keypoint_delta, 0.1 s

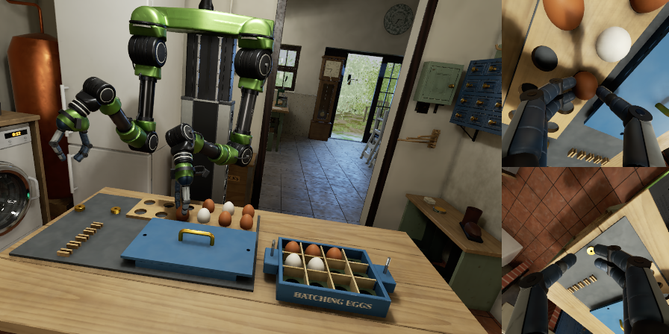R -555 321 868, -9 99 -11, 64 14 76, 25, tips 0 -22 145, 12 20 146, -12 20 146. L -175 441 826, 2 100 -6, 40 -7 -91, 29, tips 0 24 146, 12 -22 147, -12 -22 147. Base. Camera 501, 4 32 95, 99 -12 0

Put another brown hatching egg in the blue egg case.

R500500500497499496503501503t500500500i500500500m500500500 L500501500494500514507498484t500490497i500508497m500506498 B500500500
